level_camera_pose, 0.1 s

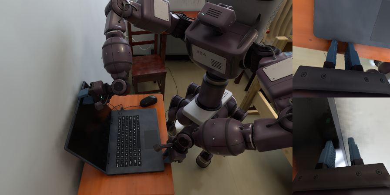R -278 543 556, -96 26 -6, -26 -97 -1, 31. L 89 764 389, -39 92 -3, -6 0 100, 20. Camera 787, -1 70 71, 100 1 0
R431636389404526494474403499031 L522691347461592497494500600020

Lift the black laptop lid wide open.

L521694347463593497494500600020
